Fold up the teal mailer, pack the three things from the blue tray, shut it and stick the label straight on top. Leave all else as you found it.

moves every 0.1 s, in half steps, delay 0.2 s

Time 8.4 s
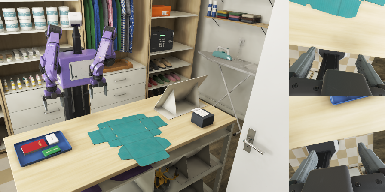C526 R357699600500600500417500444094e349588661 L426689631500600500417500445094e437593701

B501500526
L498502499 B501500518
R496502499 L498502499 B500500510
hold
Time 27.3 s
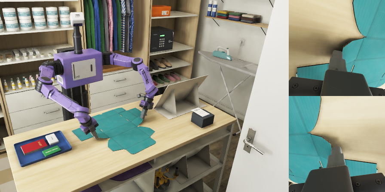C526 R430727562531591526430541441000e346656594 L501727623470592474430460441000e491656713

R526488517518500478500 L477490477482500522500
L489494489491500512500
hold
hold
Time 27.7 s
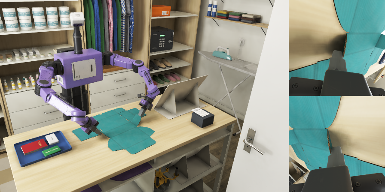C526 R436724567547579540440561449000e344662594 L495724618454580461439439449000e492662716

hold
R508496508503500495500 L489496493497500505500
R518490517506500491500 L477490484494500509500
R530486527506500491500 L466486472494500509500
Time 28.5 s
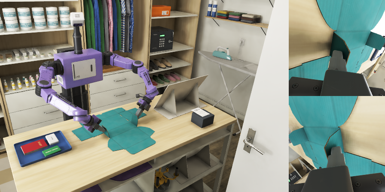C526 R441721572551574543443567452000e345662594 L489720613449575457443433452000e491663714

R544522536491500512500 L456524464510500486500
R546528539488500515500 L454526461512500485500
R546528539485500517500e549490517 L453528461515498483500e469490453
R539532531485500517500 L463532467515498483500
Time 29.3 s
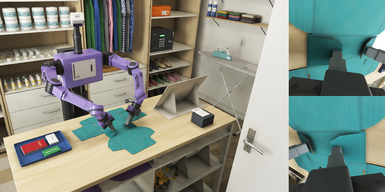C526 R455728584539586533434552445000e359660599 L475728601461586467434449445000e482661699

R500514500499500502500 L500516500
R492492492499500504500 L508494508505500497500
R478468482496500509500 L520468518508500494500
R460444465490500516500 L541446534514500487500
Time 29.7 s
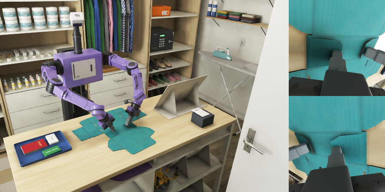C526 R455729584539586532434550444000e361660599 L475729601462586467434450445000e481661698

R446428461485500519500 L548430546517500482500
R442420478485500517500e460432487 L531422556515500483500e523432537
R438420500488500515500e443430487 L508420562512500485500
R417444526481500524500e432422490 L487446588521500477500
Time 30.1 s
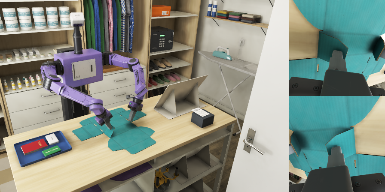C526 R449720578531591526430541441000e358653598 L482720606469592474430460441000e483654701

R390476539472500536500e432414499 L480478617532500465500
R369506548466500541500e431422502 L474508638535500460500
R363524551469500539500e433438505 L472524644532500465500
R366536553478500529500e425458503 L471536641523500475500
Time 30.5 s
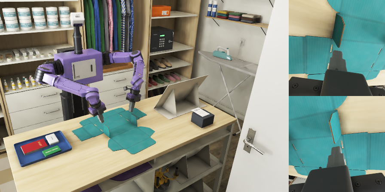C526 R434711582517598513425521438000e347640596 L480711622485598486425480437000e488641710

R372544555487500517500e417476501 L468542636516500486500
R377548558496498509500e405494500 L465546631
R383550560 L462550627
R401556553 L466556607
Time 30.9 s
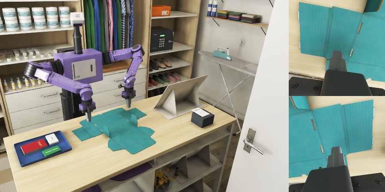C526 R411717591502600500423501436000e334632596 L475717646500600498424499435000e490632722

R426562538 L475560580e514518549
R457560522 L486560546
R481554509 L495554519
R495542503 L499542504
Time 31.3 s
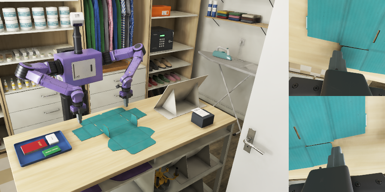C526 R394726600501600500424501436000e320634596 L470726664500600499424500435000e493633734

R499532502 L498530499
hold
L499510502
hold
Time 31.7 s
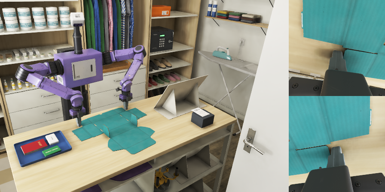C526 R393732600500600500424500435000e320637595 L470732665500600500424500435000e494636733

hold
R505506505 L494508498
R510504511 L488506497
R515504514e511502499 L485506494
R513504512e506498500 L484506492
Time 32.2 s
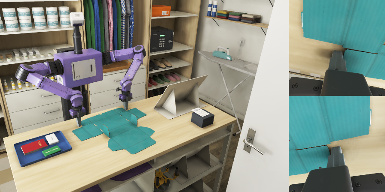C526 R393732600500600500424500435000e321637595 L470732665500600500424500435000e494636733

R511502507e502496501 L488504491
Re502496501
hold
R507502504503500497500
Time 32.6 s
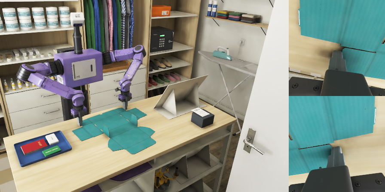C526 R395732602499600500424499436000e322637595 L469732664501600500424501435000e494635731

R507500504506500491500 L490502491494500509500
R507498504512500485500 L490500491488500515500
R507494506518500478500 L490496491482500522500
R507490506522500473500 L491492494476500527500e514532572
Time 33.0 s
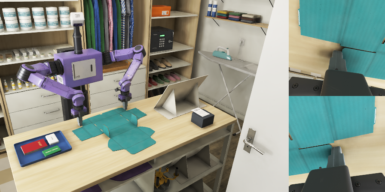C526 R395732602500600500423500436000e322637595 L469732664501600500424501435000e494635731

R508488508525500469500 L491488494473500530500e512538580
R508486508527500468500 L491484494473500532500
R510482511527500468500 L488480491472500534500
R513478512528500466500 L485478488472498534500
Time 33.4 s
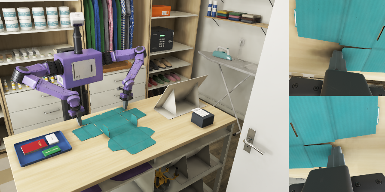C526 R395731602513599511424517437000e312641596 L468731664488599489424484437000e496640742

R520478518528500464500 L480476482470498535500
R527478524530500465500 L473478476470498535500
R535482532530500465500 L465482470470498535500
R538486529527500468500 L467486469473498532500
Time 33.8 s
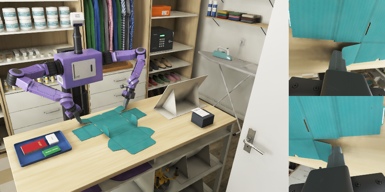C526 R396727603531591526430541441000e302647599 L467727663469592475430460441000e496646754

R526488517518500478500 L479488478480498522500
hold
hold
hold
